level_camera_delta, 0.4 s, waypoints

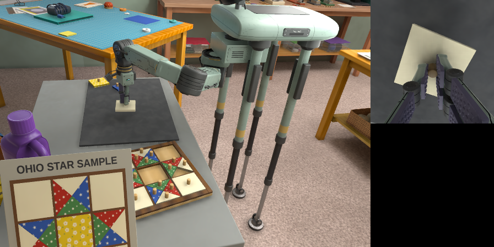R -228 657 1213, -1 100 1, -49 -1 87, 10. Base. Camera 750, 4 53 85, 100 -7 0

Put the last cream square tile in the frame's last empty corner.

R590500380499485499490 B500500500
